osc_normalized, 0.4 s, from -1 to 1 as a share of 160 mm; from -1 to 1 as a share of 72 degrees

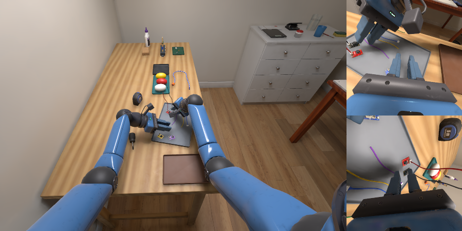R 786 -153 45, 61 26 -75, 54 55 64, 22. L 663 -89 55, 0 -88 -48, -100 0 0, 22. Camera 110 -15 707, 69 -13 -72, -18 -98 0

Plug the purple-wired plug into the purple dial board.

[0.035, -0.091, -0.020, -0.473, -0.083, 0.403, 0.53, 0.000, 0.001, 0.000, 0.000, 0.000, 0.000, 0.54]
